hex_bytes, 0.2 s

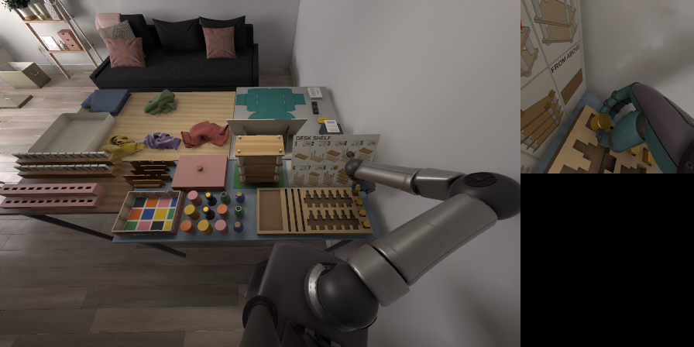R 492 781 406, 0 100 0, 100 0 3, 22, tips 15 28 124, 24 67 125, 6 64 125, -11 43 56, -22 42 51. Camera 869, 0 84 54, 100 0 0

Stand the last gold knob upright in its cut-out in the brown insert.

7F5830878810816826EB2800800800800800800800800800800800800800800800
